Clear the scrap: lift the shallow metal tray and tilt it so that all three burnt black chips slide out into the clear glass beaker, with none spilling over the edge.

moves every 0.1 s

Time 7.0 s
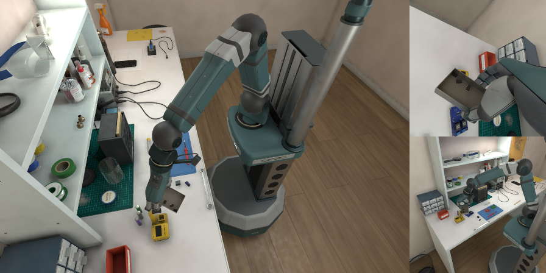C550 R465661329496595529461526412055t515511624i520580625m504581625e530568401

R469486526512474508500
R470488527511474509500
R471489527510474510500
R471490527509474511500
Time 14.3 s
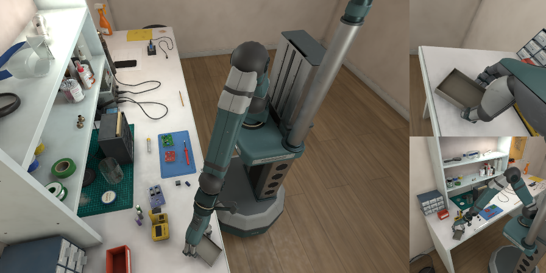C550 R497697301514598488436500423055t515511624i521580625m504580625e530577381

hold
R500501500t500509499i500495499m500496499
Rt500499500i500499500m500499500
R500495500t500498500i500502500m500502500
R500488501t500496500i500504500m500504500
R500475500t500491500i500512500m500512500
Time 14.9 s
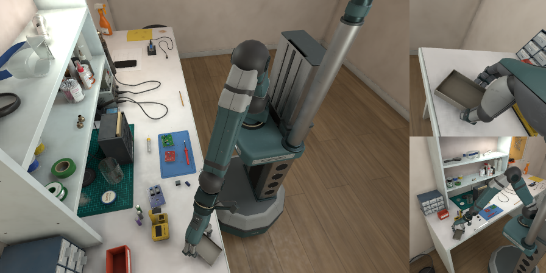C550 R497695301514598488436500423060t515508624i521582625m504582625e531576383

R500466500t500488500i500514500m500514500
R500461500t500492500i500510500m500510500
R500461500t500497500
R500469500
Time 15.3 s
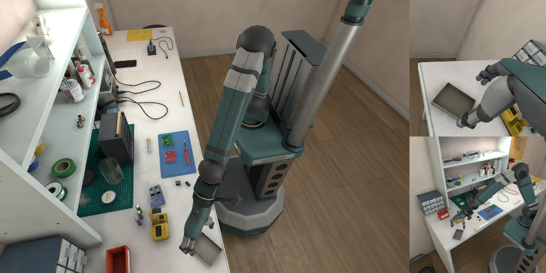C550 R497679301514598488436499423082t515497624i521595625m504595625e535571391

R501480500
R500490500
hold
hold
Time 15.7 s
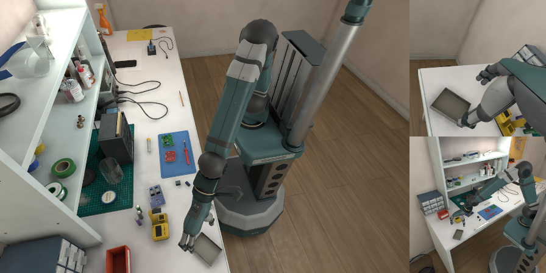C550 R497674301514598488436500423082t515498624i521595625m504595625e537569394

hold
hold
hold
hold
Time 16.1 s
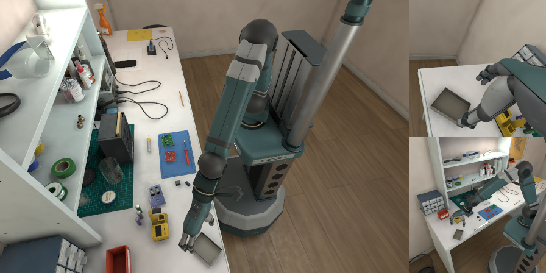C550 R497674301514598488436500423082t515498624i521595625m504595625e537569394

hold
hold
hold
hold
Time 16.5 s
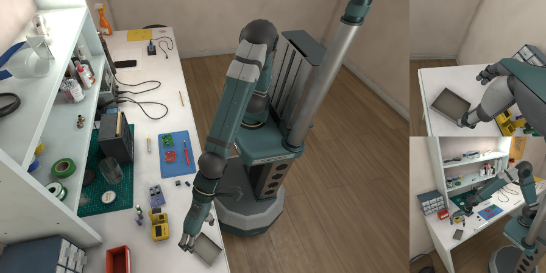C550 R497674301514598488436500423082t515498624i521595625m504595625e537569394

done
